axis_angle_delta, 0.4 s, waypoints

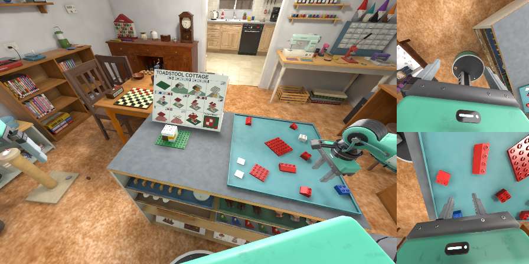R 319 -536 73, 1 0 -100, 97 -24 1, 45. L 416 378 265, -1 0 -100, 39 -92 0, 110. Base. Camera 133 -19 562, 71 -16 -68, -22 -98 0

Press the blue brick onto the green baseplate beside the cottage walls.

right position: -6.1 -8.4 -0.8; rotation: -0.04 0.01 1.00 2.3
left position: 0.0 0.0 0.0
base: 0.0 0.0 0.0
